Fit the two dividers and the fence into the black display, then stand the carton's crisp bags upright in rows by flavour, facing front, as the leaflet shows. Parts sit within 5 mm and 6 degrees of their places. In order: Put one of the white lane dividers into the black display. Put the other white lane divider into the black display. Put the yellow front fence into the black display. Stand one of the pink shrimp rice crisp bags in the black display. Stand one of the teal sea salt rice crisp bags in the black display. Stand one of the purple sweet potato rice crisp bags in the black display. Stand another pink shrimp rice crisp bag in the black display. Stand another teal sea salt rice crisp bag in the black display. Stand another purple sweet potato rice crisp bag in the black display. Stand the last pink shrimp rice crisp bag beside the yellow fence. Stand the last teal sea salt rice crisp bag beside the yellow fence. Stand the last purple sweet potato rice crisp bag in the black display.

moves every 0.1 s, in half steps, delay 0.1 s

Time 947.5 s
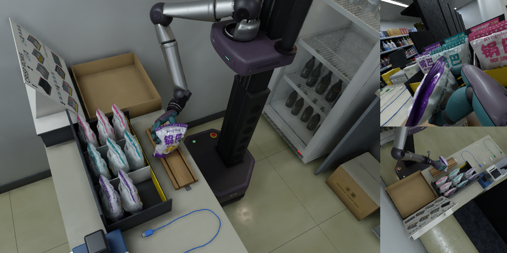C550 R495742428521539410410472467080t516495624i521592626m504590626r488587623l472587609e483664532

Rt500469479i500533482m500535483r500536484l499529480
Rt498481487i500518488m500518489r500519490
Rt499491492i500506495m500504497r500507495l500508492
Rt502491494l499504496
hold
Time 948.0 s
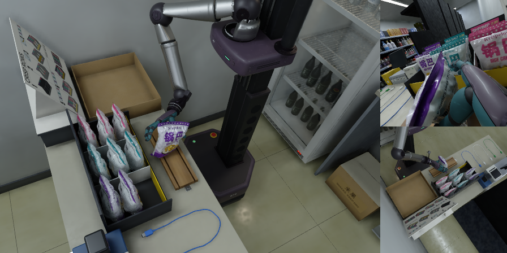C550 R495742428521539410410472467096t514466609i521628609m504629610r487627608l470622587e483664532

hold
Rl500501499
hold
hold
hold
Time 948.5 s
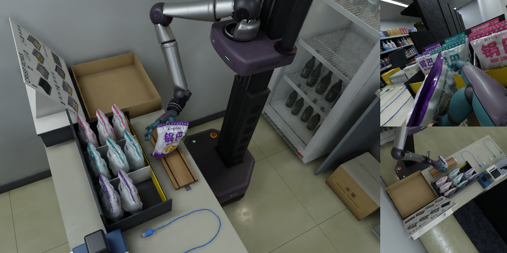C550 R495742428521539410410472467096t515466609i521628609m504628610r487628607l470623586e483664532

hold
hold
hold
hold
hold
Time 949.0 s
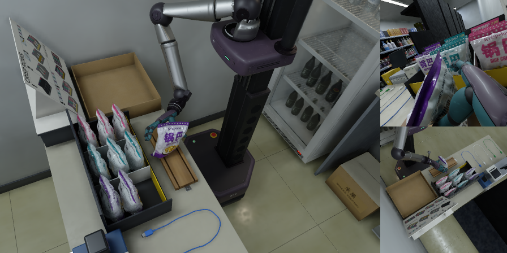C550 R495742428521539410410472467096t515466609i521628609m504628610r487628607l470623586e483664532

hold
hold
R492498527502500498500
R480496552502500496500
R471494572504502494500
R471492574506504494500t500503503i500497503m500497503r500498502l501498502
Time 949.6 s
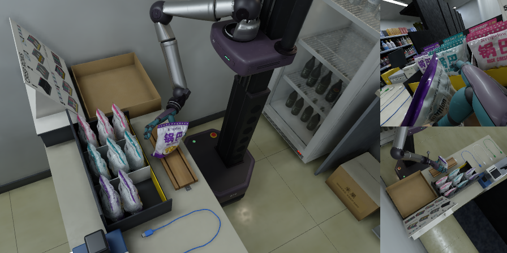C550 R494742432521540411410473467096t516466609i521628609m504628610r487628607l470623586e483662534

R479480564513514491500t500504503i500499501m500499501e505448548
R487466547519522491500t500503503i500496504m500496504r500496504l501496504e508444550
R498456530525530488500i500499500m500499500r500496503
R505452518527532488500t500503502i500497502m500498501r500495504l501496504
R509452509529534488500i500495504m500495504r500496503l501498502
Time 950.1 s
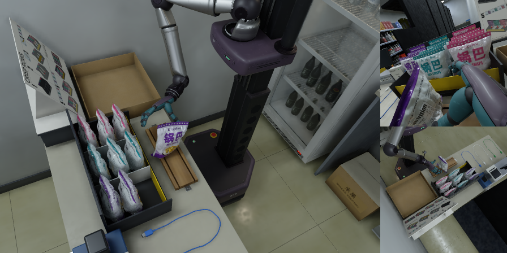C550 R489738444514547413405482475096t515469612i521625612m504625613r487625610l471619590e484651544

R509452507529534490500t500503502i500496504m500495504r500495504l500498502
R509452507531534490500t500503502i500496504m500495504l500498503
R509452507531536490500t500505503i500494504m500495504r500495504
R509454507529536490500t500502502i500494504m500495504l500496503
R509454507529536490500t499504502i500493504m500495503r500495503l500495504
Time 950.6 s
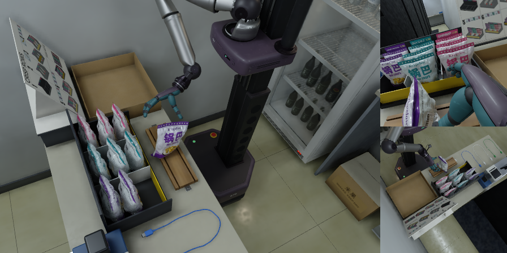C550 R489728446497565424400494498096t516474615i521619617m504619618r487618615l472616593e482640542

R507454508529534490500m500495503l500496503
R506454506529534490500t500508504i500494503m500494503r500495503l500496503
R508454503529536490500t500503502m500495503
R510458499529538492500t500507504i500496503m500495503r500495503l499498502
R516466493528538496500t500502501i500497502m500496502r500496502
